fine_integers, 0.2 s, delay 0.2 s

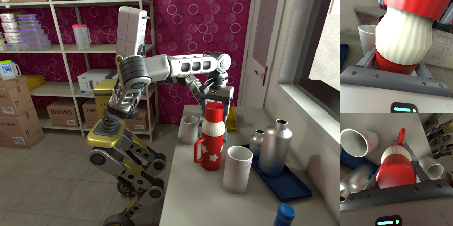R 437 -302 975, 0 0 -100, -89 46 0, 72. L 436 -311 876, -12 -98 -15, -99 12 0, 88. Base. Camera 295 -1010 1340, -4 90 -44, 100 3 -2
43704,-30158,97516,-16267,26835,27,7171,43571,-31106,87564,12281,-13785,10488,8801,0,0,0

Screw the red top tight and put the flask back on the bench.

43656,-30232,97545,-12148,29006,-65,6847,43621,-31031,87549,12335,-13785,10486,7779,-2,-1,0
